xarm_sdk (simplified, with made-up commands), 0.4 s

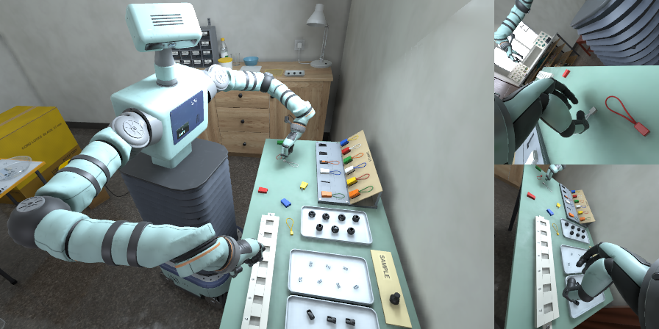R 503 -360 161, 1 0 -100, 50 87 1, 15, tips 14 20 91, 14 59 91, 5 36 62. L 406 231 32, -2 -8 -100, 17 98 -8, 8, tips 14 -24 90, 15 -54 92, 5 -37 62. Base. Camera 659 -618 688, -37 69 -62, 90 42 -6
right.set_servo_cartesian([502.6, -360.5, 161.1, 179.7, 0.2, 150.1])
right.set_gripper_position(157)
right.move_thumb(13.9, 20.0, 90.9)
right.move_index(14.4, 58.5, 91.3)
right.move_middle(5.0, 36.5, 62.1)
left.set_servo_cartesian([405.8, 230.7, 32.2, -175.3, -0.2, 169.9])
left.set_gripper_position(89)
left.move_thumb(14.2, -24.5, 90.3)
left.move_index(14.7, -54.4, 91.9)
left.move_middle(5.1, -36.6, 62.4)
base.move(0.0, 0.0, 0.0)

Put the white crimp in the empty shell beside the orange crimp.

right.set_servo_cartesian([502.6, -360.4, 161.1, 179.6, 0.2, 150.1])
right.set_gripper_position(159)
right.move_thumb(13.9, 19.4, 90.9)
right.move_middle(5.0, 36.5, 62.2)
left.set_servo_cartesian([399.0, 230.3, 8.2, -175.2, -0.2, 169.9])
left.set_gripper_position(87)
left.move_thumb(14.3, -24.3, 90.4)
left.move_index(14.7, -54.5, 91.9)
left.move_middle(5.1, -36.6, 62.6)
base.move(0.0, 0.1, 0.0)
